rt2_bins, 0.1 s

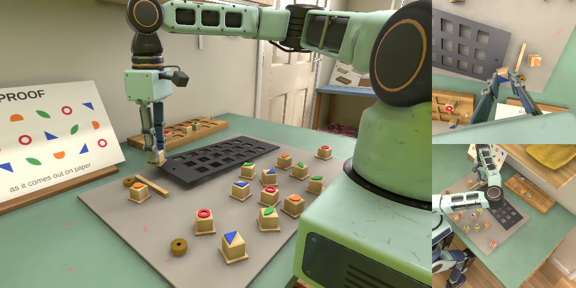R 486 71 81, 0 1 -100, -47 88 0, 25. Base. Camera 20 372 301, 63 -69 -36, -74 -68 0

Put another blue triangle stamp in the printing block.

0 126 110 128 130 128 140 229 128 128 128
